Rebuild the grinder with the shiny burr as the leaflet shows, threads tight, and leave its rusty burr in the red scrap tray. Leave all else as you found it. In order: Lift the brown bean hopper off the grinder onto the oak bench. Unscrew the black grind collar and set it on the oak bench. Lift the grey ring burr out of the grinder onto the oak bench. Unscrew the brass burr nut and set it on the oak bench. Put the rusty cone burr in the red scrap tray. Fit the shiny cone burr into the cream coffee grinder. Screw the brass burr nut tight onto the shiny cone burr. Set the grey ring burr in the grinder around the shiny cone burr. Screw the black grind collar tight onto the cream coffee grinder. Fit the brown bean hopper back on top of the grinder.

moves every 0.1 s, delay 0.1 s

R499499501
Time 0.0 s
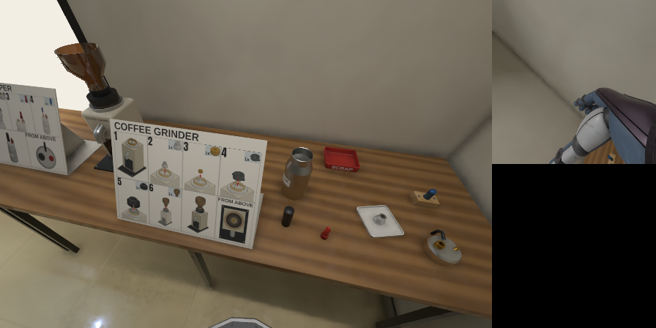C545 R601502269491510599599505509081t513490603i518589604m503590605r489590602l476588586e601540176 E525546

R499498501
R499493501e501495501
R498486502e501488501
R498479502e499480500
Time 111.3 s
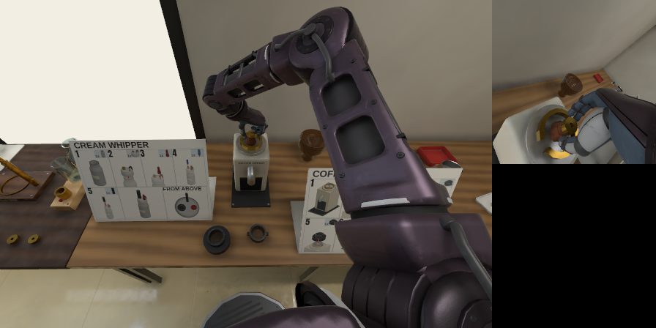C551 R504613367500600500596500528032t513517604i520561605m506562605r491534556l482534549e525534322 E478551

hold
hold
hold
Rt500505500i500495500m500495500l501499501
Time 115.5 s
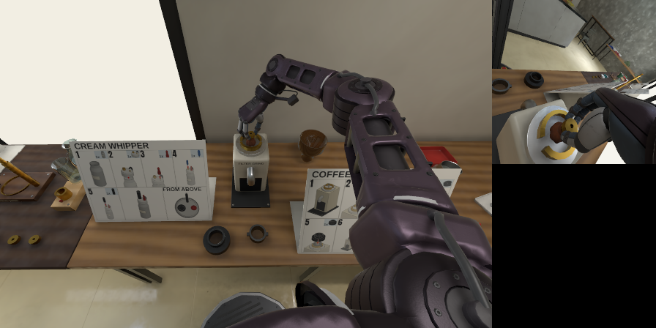C551 R503613367500600500413500451017t513523604i521552605m506553605r492535548l482535543e551557323 E478551

R500499499500534500500t500496500i500506500m500506500l500499501
R500500499500548500500t500493500i499509500m500509500r500500502l500499503
R500499498501553500500t500496500m500506500r500499505
R500499498501552500500i499503500l501499505e526470487
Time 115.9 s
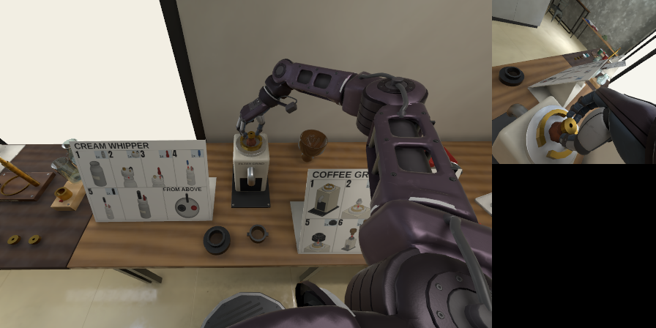C551 R504613368501600500400501500030t513518604i520560605m506561605r492534549l481534544e567554318 E478551

R498499498500546501500l500500503
R498499498500539501500t499500500r500500502l500500502
R499499498500534501500r500500502l500500501e495473498
R500499498499532501500r500500503l501499502e497483498
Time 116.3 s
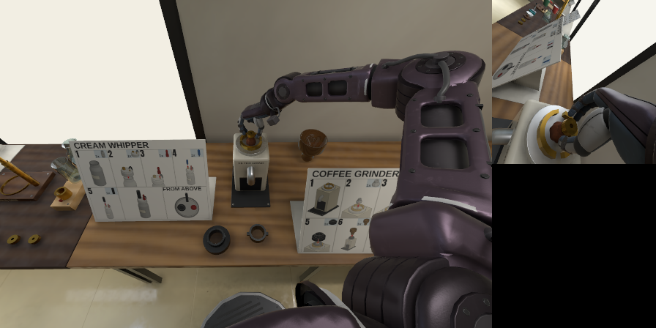C551 R503613368501600500418501557032t513517604i520562605m506562605r492533553l482534548e568540316 E478551

R499499498499535501500e501503500
R499499499500540500500e503518502
R499499501501545500500
R500499501501551500500
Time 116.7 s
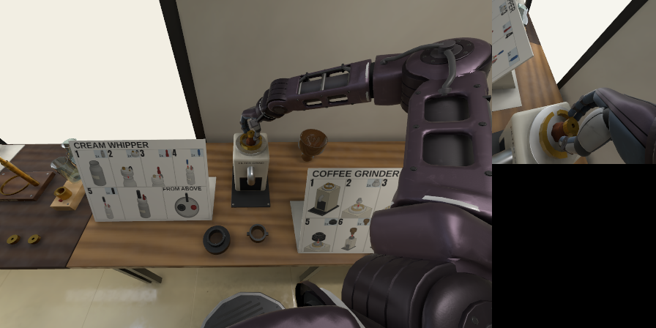C551 R503613367501600499448501585032t512517604i520562605m506562605r492533555l482533550e568541316 E478551

R498499500501556500500
R498499499501559500500e457495515
R498500499500559500500e445481513
R500500499500559499500e436474509
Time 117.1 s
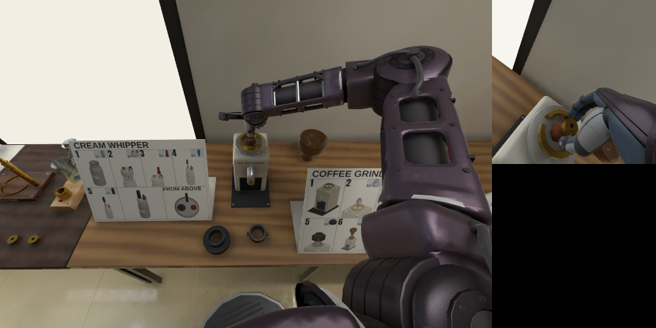C551 R503613367500600500528500596032t512517604i520562605m506562605r492533556l482533550e553541322 E478551

R500499499500561499500e432476504
R500499499500561499500e433483499
R500498499500555500500e438490496
R499497500500535500500
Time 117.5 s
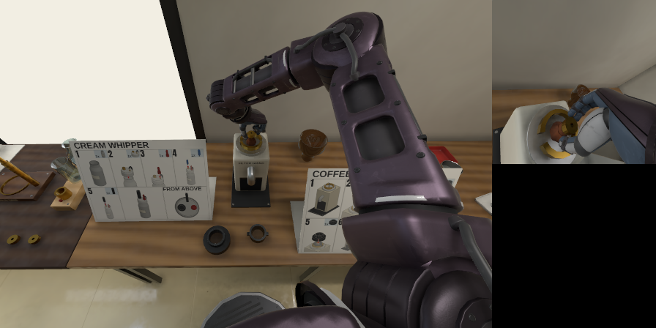C551 R504613367500600500585500553032t512517604i520562605m506562605r492533556l482533550e533535323 E478551

Re483498497
hold
hold
Ri500499500m500499500
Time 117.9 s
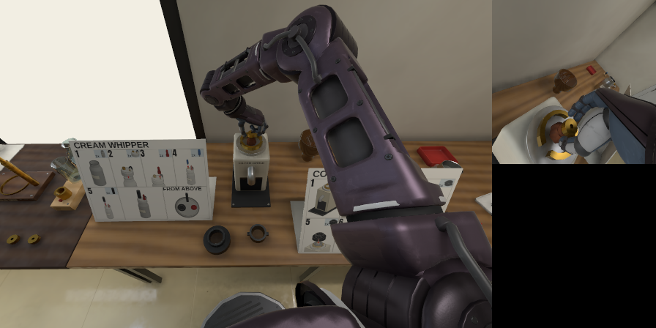C551 R504612368500600500597500525032t512517604i520562605m506562605r492533556l482533550e523533322 E478551

Rt500504500i500495500m500495500
hold
Rt500504500i500495500m500495500
Rt500503500i500495500m500495500
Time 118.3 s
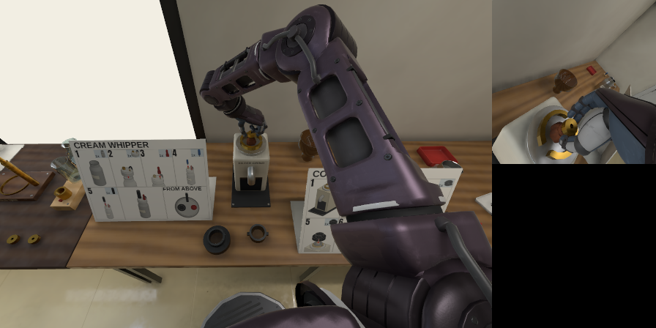C551 R504612368500600500597500525025t512520604i520557605m506558605r492533556l482533550e523533322 E478551

Rt500503500i500495500m500495500
Rt500503500i500495500m500495500
Rt500504501i500500499m500500499
Rt501506499i500496499m499496498
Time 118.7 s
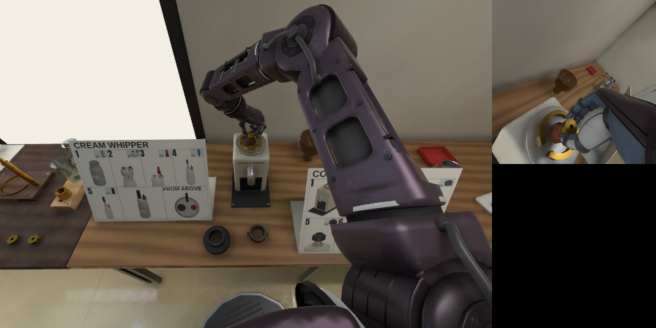C551 R504612368500600500597500525019t513522605i520554605m506555605r492533556l482533550e523533322 E478551

Rt501515495i499492497m499492496r500500498l500500498
Rt502523491i498487496m499487495
R499499498500487500500t502523491r500500497
R499499499501467500500t503523491i498487496m500487495l501500498
R500499498500451500500t502523491r500500498e534484498
